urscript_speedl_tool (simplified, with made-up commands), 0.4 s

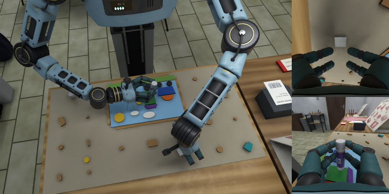R 13 697 454, 93 17 33, 33 0 -94, 16, tips 18 -16 131, 19 17 130, -19 17 131, -19 -16 130. L 142 781 229, 17 98 8, -44 0 90, 27, tips 19 22 109, 19 -22 109, -19 -22 109, -19 22 109. Base. Camera 805, -2 86 50, 100 2 0

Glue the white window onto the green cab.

right: speedl(in_tool([-0.017, 0.000, 0.001, 0.00, 0.00, 0.00]), a=5)
right: rq_move(252)
right: set_thumb([0.000, 0.000, 0.000])
right: set_index([0.000, 0.000, 0.000])
right: set_middle([0.000, 0.000, 0.000])
right: set_ring([0.000, 0.000, 0.000])
left: speedl(in_tool([0.007, 0.001, 0.012, 0.00, 0.00, 0.00]), a=5)
left: rq_move(194)
left: set_thumb([0.000, 0.000, 0.000])
left: set_index([0.000, 0.000, 0.000])
left: set_middle([0.000, 0.000, 0.000])
left: set_ring([0.000, 0.000, 0.000])
set_base([0.000, 0.000, 0.000])
